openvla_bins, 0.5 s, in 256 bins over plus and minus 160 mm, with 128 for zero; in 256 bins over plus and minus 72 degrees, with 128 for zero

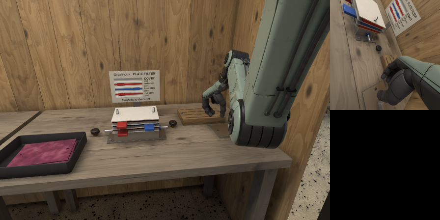R 236 14 833, 30 86 41, -64 -13 76, 36, tips 20 29 149, 31 83 150, 8 83 150, -13 48 80. Base. Camera 1261, 0 -93 -37

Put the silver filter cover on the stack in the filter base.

192 139 161 131 164 172 80 128 128 128 128 128 128 128 128 128 128 128 128 128 128 128
